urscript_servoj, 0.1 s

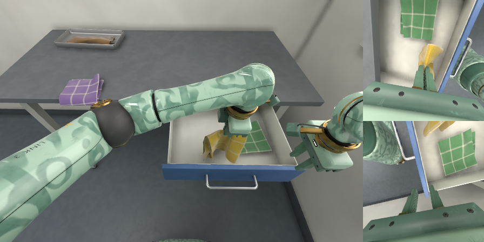R joints 105 79 -113 134 102 -89 -6, 353 -328 894, 6 0 -100, 100 -2 6, 29. L joints 76 -14 -76 73 97 -124 33, 448 -143 904, 15 -1 -99, -99 2 -15, 3. Torso joints 296. Base. Head 0 52. Camera 158 -1 1324, 62 0 -79, 0 -100 0
servoj([1.8379, 1.3849, -1.9797, 2.3460, 1.7780, -1.5587, -0.1039]) # right
rq_move(187) # right
servoj([1.3332, -0.2498, -1.3281, 1.2790, 1.6941, -2.1572, 0.5686]) # left
rq_move(247) # left
set_torso([0.296])
set_base([0.000, 0.000, 0.0000])
set_head([-0.0017, 0.9078])

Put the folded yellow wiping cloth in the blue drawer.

servoj([1.3144, -0.2535, -1.3317, 1.2565, 1.6630, -2.1328, 0.5385]) # left
rq_move(255) # left
set_head([-0.0005, 0.9076])
